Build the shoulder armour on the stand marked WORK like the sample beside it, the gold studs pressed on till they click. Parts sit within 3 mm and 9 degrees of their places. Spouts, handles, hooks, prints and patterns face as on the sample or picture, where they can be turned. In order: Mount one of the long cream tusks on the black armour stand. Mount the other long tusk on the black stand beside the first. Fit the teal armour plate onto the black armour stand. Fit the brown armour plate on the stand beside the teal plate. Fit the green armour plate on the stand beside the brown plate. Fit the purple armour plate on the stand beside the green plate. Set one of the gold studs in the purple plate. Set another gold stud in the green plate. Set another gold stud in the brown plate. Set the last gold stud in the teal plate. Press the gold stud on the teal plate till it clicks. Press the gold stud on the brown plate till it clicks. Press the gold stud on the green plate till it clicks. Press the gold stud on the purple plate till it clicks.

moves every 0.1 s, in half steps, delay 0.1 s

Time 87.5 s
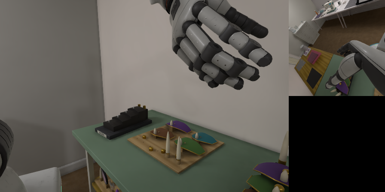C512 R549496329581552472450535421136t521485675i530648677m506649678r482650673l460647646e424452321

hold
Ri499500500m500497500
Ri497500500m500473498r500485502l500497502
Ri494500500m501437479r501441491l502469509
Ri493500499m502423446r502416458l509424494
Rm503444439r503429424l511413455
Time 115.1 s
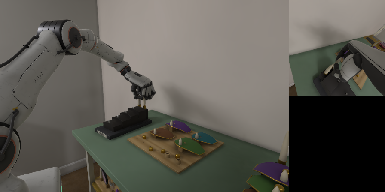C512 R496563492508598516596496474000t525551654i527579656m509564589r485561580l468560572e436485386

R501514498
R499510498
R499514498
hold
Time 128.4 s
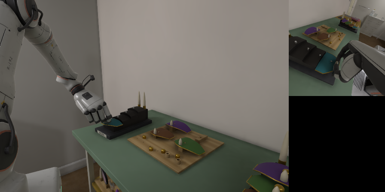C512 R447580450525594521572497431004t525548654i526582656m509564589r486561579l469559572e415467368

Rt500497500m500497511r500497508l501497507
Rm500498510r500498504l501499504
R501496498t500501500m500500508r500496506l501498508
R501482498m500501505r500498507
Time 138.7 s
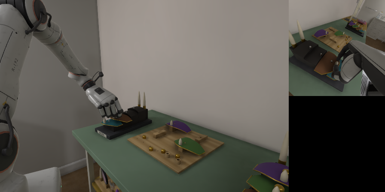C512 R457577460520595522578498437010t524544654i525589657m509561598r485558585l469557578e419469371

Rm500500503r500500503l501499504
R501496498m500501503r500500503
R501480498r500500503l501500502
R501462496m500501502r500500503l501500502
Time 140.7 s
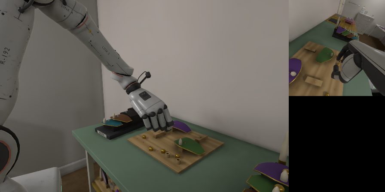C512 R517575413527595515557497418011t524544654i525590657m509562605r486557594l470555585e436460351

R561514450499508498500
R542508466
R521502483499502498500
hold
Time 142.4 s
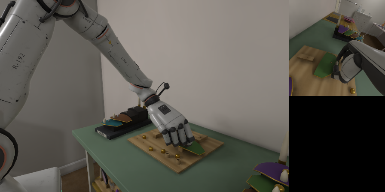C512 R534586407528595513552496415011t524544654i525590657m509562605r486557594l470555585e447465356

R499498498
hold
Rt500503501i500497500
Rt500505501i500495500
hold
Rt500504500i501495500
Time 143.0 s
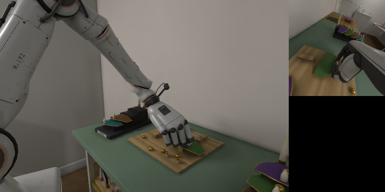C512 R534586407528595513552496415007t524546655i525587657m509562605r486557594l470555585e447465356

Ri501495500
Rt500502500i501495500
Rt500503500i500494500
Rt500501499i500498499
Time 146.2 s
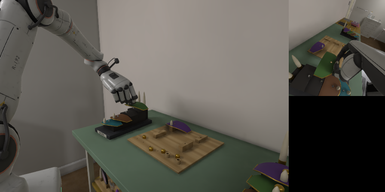C512 R475559458525595519569496428000t525551654i527580656m509564589r486560580l469559572e425468368

R454532540501494502500
R473526526
R487514511
hold
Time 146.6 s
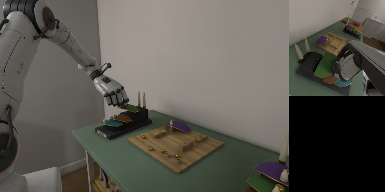C512 R465566468524595520572497431000t525551654i527580656m509564589r486560580l469559572e421473376

hold
hold
hold
hold
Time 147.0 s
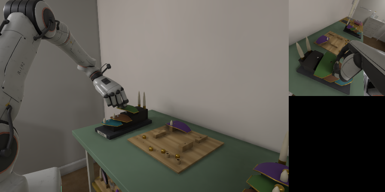C512 R464566468523595521572497431000t525551654i527580656m509564589r486560580l469559572e421473376

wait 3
R505506503502502499500
R510516509
R510520509502502499500
R507516504
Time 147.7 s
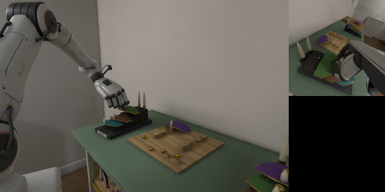C512 R466569470524595521571498430000t525551654i527580656m509564589r486560580l469559572e422475378

R504514499502502501500t502510495i501491496r500501499
R501514498
R499514498
R499514498
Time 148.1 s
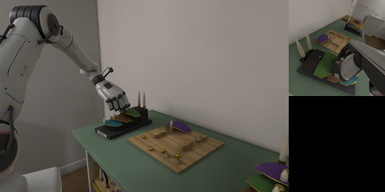C512 R467572470524595522571498429000t525551654i526580656m509564589r486560579l469559572e422476379

hold
hold
hold
hold
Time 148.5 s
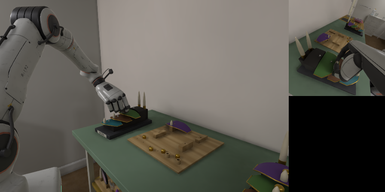C512 R467574470524595522571498429000t525551654i526580656m509564589r486561579l469559572e422477380

Rt501508497i501493497
Rt500503499i500498499
Rt500499500i500501500
Rt500499500i500501500
Rt500498500i500501500
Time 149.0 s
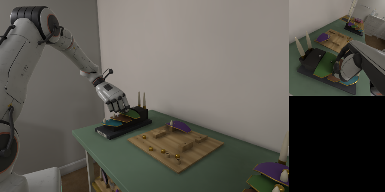C512 R467574470524595522571498429001t525550654i526581657m509564589r486561579l469559572e422477380

Rt500498499i500502499
Rt500494499i499507499m500499503r500499502l500499502
Rt500494500i499508500m500499508r500496504
Rt500496501m500499508r500498509l501497507
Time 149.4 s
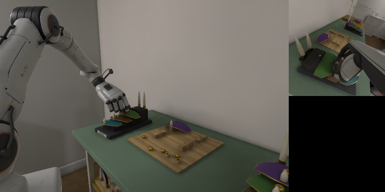C512 R467574470524595522571498429006t525547654i526584656m509564589r486560580l469559573e422477380

R501500498t500499501i500502501m500500509r500499506l501499505
R501496498m500499508r500500504l502497505
R501480498m500499507r500500503l501498504
R501462496m500499505l501498504
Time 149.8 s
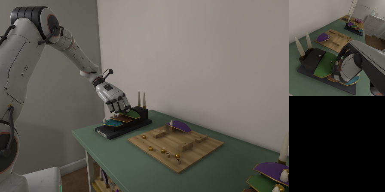C512 R467574470524595522571498429012t525543655i525590657m509563600r486558587l469556579e422477380

R515452491500498500500r500500503
R533450486r500500503l500501502
R560458476r500500503
R583474468501498498500l500501502
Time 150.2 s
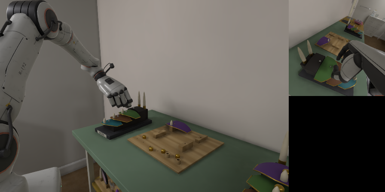C512 R470565469524595522571498430011t525543655i525590657m509562605r486557591l470554583e423473376

R596500465
R596520465499498498500
R598532464499498498500
R597532463501498496500
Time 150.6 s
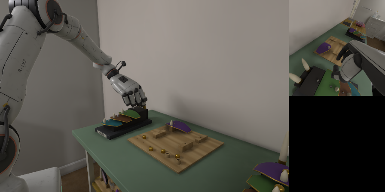C512 R490564462524595522572498431011t525543655i525590657m509562605r486558593l470555585e430470371

R595530463501498496500
R595530463
R594530465501498496500
R585526469
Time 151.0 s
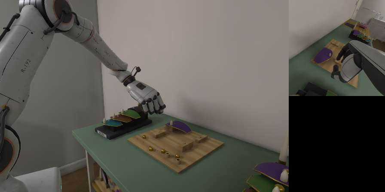C512 R512571455524594522574497432011t525543655i525590657m509562605r486558593l470555585e438471370

R567520474499498498500
R546512481
R521504491
hold
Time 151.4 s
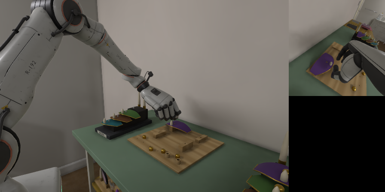C512 R527576450525594522575496434011t525543655i525590657m509562605r486558593l470555585e444472369

R499498498
hold
hold
hold
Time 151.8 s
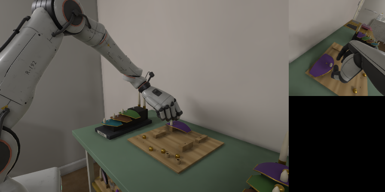C512 R528576449525594522575496433011t525543655i525590657m509562605r486558593l470555585e444472369

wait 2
R506506508
R514516516502500499500
R516524517
R513524514
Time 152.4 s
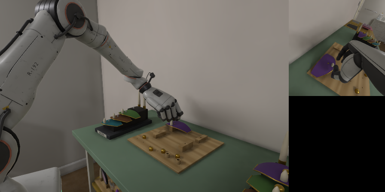C512 R529579452526594523574496433011t525543655i525590657m509562605r486558593l470555585e446474371

R507524506
R502522501
R501512498
hold
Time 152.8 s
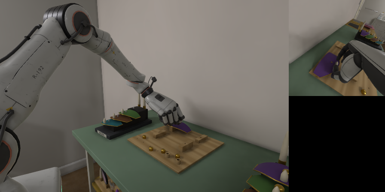C512 R531584454526594523574496433011t525543655i525590657m509562605r486558593l470555585e448478375

R499498498
hold
Rt500503500i500496500
Rt500505500i500494500
hold
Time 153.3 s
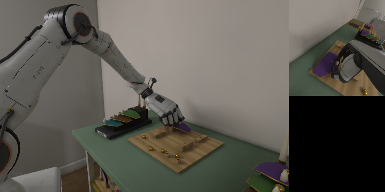C512 R531585454526594523575496433009t525545655i525588657m509562605r486558593l470555585e448478375

Rt500503500i501494500
Rt500502500i501494500
Rt500502500i501494500
Rt500499500i500499499
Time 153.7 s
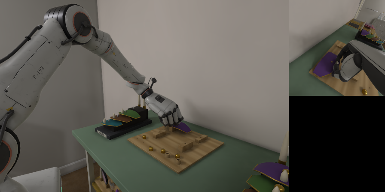C512 R531585454526594523575496433001t525549655i526581658m509562605r486558593l470555585e448478375

Rt500502498i500496497m500500499r500500499l501500499
Rt501507496i501493495m500500495r500500496l501500496
Rt501510495i502490495
Rm500500495r500500496l501501496
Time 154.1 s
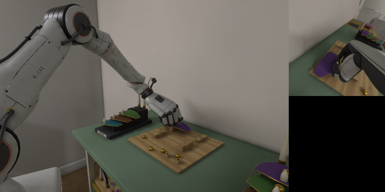C512 R531585454526594523574496433000t525549654i526579656m509562602r486557591l470555582e448478375

Rt501510496m500500495r500500496l501501496
Ri501491496r500500496
Rm500500496r500501496l500501497
Rm500500496r500501496l500501497
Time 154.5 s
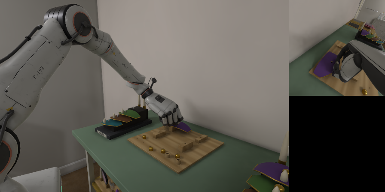C512 R531585454526594523574496433000t525550654i526579656m509562597r486557586l470556578e448478375

R499494498
R499480498m500500496r499501496l500501497
R499466498
R490452497m500501497r499501497l500501498
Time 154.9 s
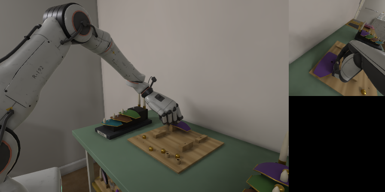C512 R531583454526594523575496433000t525550654i526579657m509562592r486559582l470558574e447477374

R477448494m500502498r500502498l500501498
R451448491
R430450490500498500500
R416452497499496502500
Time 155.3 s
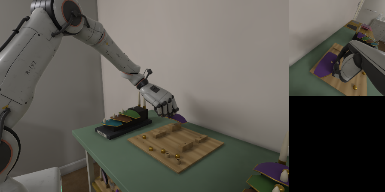C512 R523572453526594524575496434000t525550654i526579657m509564589r486560579l469559572e443472370

R412452504
R409454517499496502500
R410458526
R412458535499496502500
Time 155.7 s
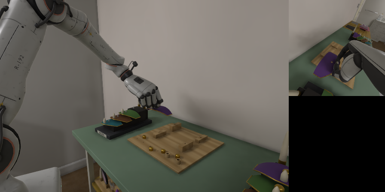C512 R504562455525594525577496436000t525550654i526579657m509564589r486560579l469559572e435466364

R415464540501494502500
R417478548501494502500
R419494557501494502500
R434516561
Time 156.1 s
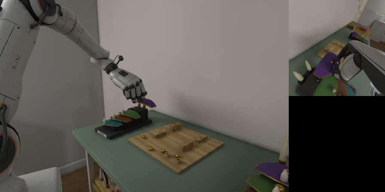C512 R485555465524594526579497439000t525550654i526579657m509564589r486560579l469559572e428466366

R449530561501496502500
R469534548
R483528533
R494516515502498501500
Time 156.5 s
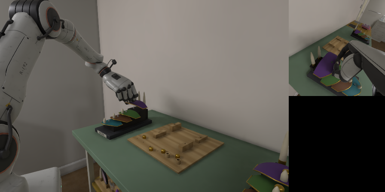C512 R476561477522594526580497440000t525550654i526579657m509564589r486560579l469559572e425473376

R497504503
hold
hold
hold
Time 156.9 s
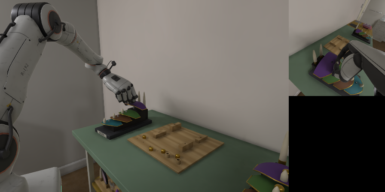C512 R475563478522594527580498441000t525550654i526579657m509564589r486560579l469559572e425475378

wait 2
R505506503
R510514509502500499500
R510518509
R505516503502500499500
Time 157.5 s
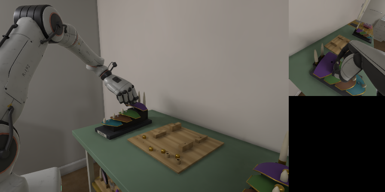C512 R476565480522594527580498441000t525550654i526579657m509564589r486560579l469559572e425476379

R502516501
R501514498
R501512498
R501512498
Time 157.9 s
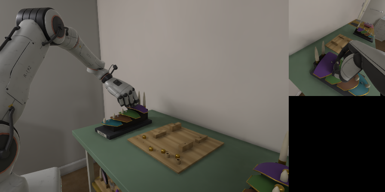C512 R477569481523593528580498441000t525550654i526579657m509564589r486560579l469559572e425477381

hold
hold
hold
R499498498
Rt501508497i501493497
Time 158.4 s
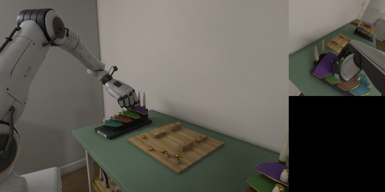C512 R477570481523593528580498441000t525550654i526579657m509564589r486560579l469559572e426478381

Rt500503499i500497499
Rt500499500i500501500
Rt500498500i500501500
Rt500498500i500502500
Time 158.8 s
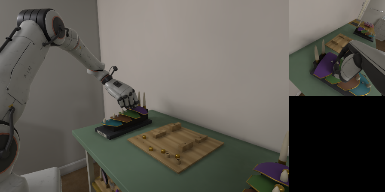C512 R477571481523593528580498441002t524549654i526580657m509564589r486560579l469559572e425478381

Rt500498500i500502500
Rt500495499i499507499m500499502r500499502l500499502
Rt500495500i499508499m500499508r500496504
Rt500497500m500497511r500498509l501497507
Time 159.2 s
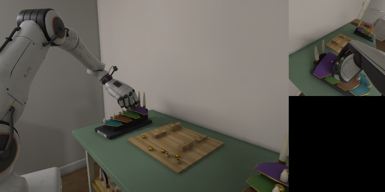C512 R477571481523593528580498441008t524545654i525585656m509563591r486560580l469559573e425478381

Rt500500501m499498510r500499506l501498505
R501496496m499500508r500500504l502497505
R501484496m500500503r500500503l501499506
R499468496m500501503
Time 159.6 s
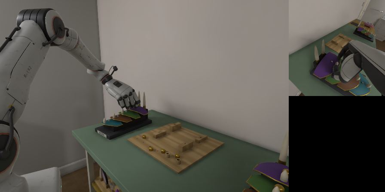C512 R477570481523593528580498441011t524544655i525590656m509561603r486557588l470555579e425478381

R502454486r500500503
R507454473498502499500r500500503
R518470447498506499500m500500501r500500503l500500501
R524494424498508501500
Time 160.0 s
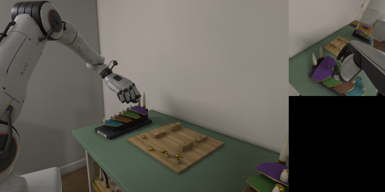C512 R478561477523593527580498440011t524544655i525590656m509562605r486557592l470555584e425474377

R526518416498508501500
R524538415498508499500
R524552417496508499500
R523554421496508501500
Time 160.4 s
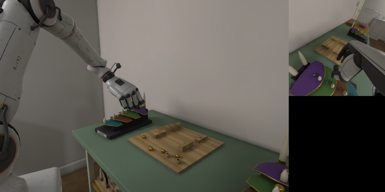C512 R484567459524594525576497436010t524544655i525590656m509561605r486557593l470555585e427467367

R525552422496508501500
R525550422496508501500
R522546423498508501500
R521542429498506499500
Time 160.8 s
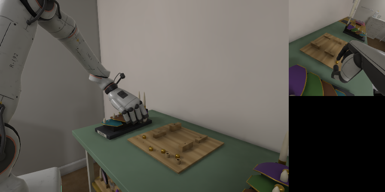C512 R490579442525594522573497431010t524544655i525590656m509561605r486557593l470555585e429464362

R517530444498506499500
R512520462
R505508481
hold
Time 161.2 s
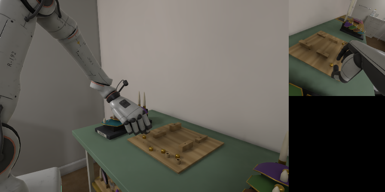C512 R493585431525595521571496429010t524544655i525590656m509561605r486557593l470555585e430463359

hold
hold
hold
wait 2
R509508506498500499500
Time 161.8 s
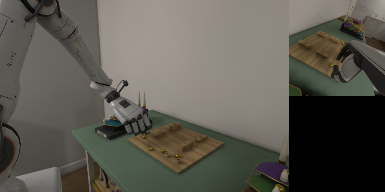C512 R493585431526595520570496429010t524544655i525590656m509561605r486557593l470555585e431463359

R517518513
R517526515
R513526512
R509526506
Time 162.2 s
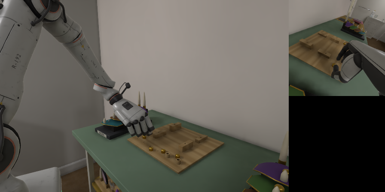C512 R496589434526595519570495429010t524544655i525590656m509561605r486557593l470555585e432466364

R504522501
R501512498
R499504498
hold
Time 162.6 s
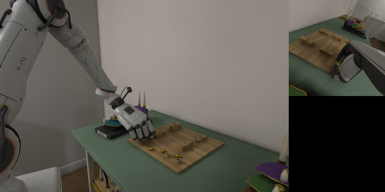C512 R497594435526595519570495429010t524544655i525590656m509561605r486557593l470555585e434468367

R499498498
Rt500502500i500498500
Rt500505500i500496500
Ri500495500
Ri500495500
